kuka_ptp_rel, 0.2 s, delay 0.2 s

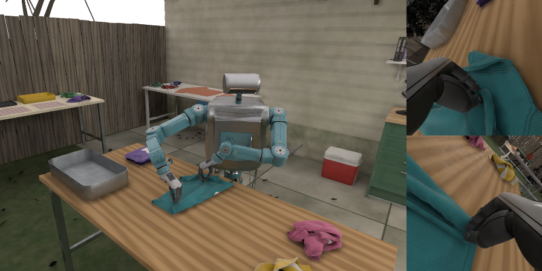R joints 68 55 -59 81 92 -59 -36, 579 -307 848, 0 0 -100, 62 78 0, 1, tips 15 39 124, 21 55 126, 4 54 125. L joints 73 0 -87 100 55 -61 14, 333 -171 830, 0 0 -100, -7 100 0, 0, tips 15 -42 123, 21 -56 125, 4 -54 124. Torso joints 245. Base. Camera 1657 -106 1576, -94 -6 -34, -7 100 2

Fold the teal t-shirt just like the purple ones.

R: PTP_REL {A1 0.75, A2 -1.44, A3 -0.06, A4 -1.63, A5 -0.37, A6 -0.47, A7 -0.17}
R: GRIP(16.6)
R: SET_thumb({thumb_x -0.4, thumb_y -1.6, thumb_z -0.1})
R: SET_index({index_x -0.1, index_y 1.5, index_z -0.2})
R: SET_middle({middle_x 0.0, middle_y 1.4, middle_z 0.3})
